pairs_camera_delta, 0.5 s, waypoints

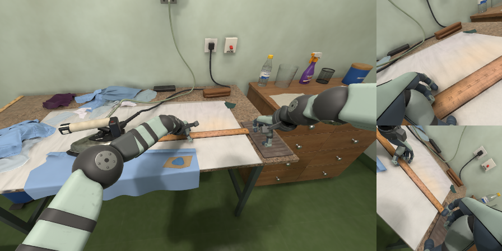R 244 44 538, 0 78 62, -12 -62 78, 32, tips 13 8 92, 13 70 92, 5 36 62, -9 34 55. L 14 46 750, 46 65 60, 12 62 -78, 37, tips 13 -5 95, 13 -73 95, 5 -37 62, -8 -34 55. Camera 1365, 0 -78 -63

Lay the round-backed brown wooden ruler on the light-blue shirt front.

R: position x=+1 y=+1 z=+0 grip=+1 thumb thumb_x=-1 thumb_y=+0 thumb_z=+0 index index_x=+0 index_y=+0 index_z=+0 middle middle_x=+0 middle_y=+0 middle_z=+0 ring ring_x=+0 ring_y=+0 ring_z=+1 | L: position x=+0 y=+3 z=+2 grip=+1 thumb thumb_x=+0 thumb_y=+0 thumb_z=+0 index index_x=+0 index_y=+0 index_z=+0 middle middle_x=+0 middle_y=+0 middle_z=+0 ring ring_x=+0 ring_y=+0 ring_z=+1
